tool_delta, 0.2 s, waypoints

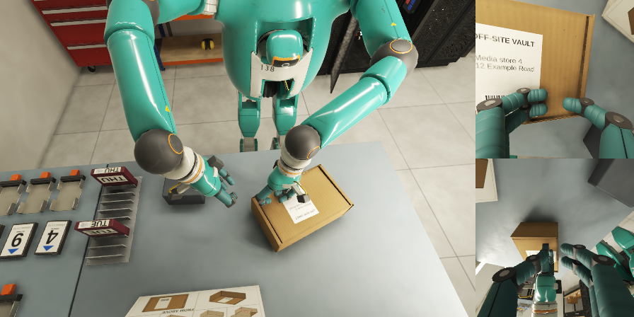R -36 510 231, 42 90 13, -45 8 89, 17, tips 0 -18 145, 12 17 147, -12 17 147. L 82 625 248, -18 97 -16, -88 -23 -42, 20, tips 0 19 130, 12 -18 131, -12 -17 131. Base. Camera 717, -3 85 53, 100 3 0

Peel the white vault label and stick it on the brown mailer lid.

R500500500500500500501t500498500i500501500m500501500 L497498504500500500504t500501500i500499500m500493503 B500500500
